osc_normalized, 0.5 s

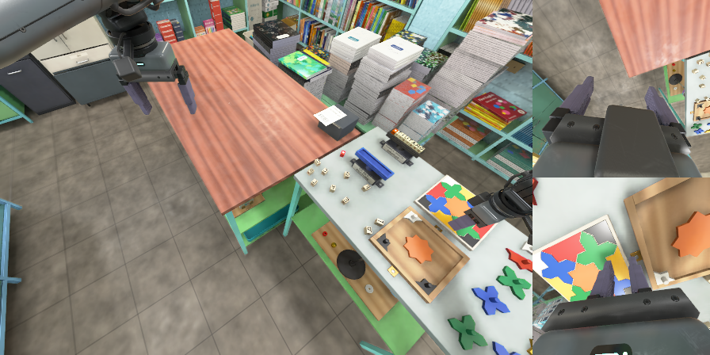R 413 -585 853, 1 1 -100, -35 94 1, 28. L 604 214 1128, 0 0 -100, 0 -100 0, 94. Base. Camera 229 -1 1418, 53 -1 -85, -2 -100 0

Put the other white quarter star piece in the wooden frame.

[-0.224, -0.723, -0.002, -0.002, -0.002, 0.548, 0.40, 0.000, 0.000, 0.000, 0.000, 0.000, 0.000, -1.00, 0.000, 0.000, 0.000]
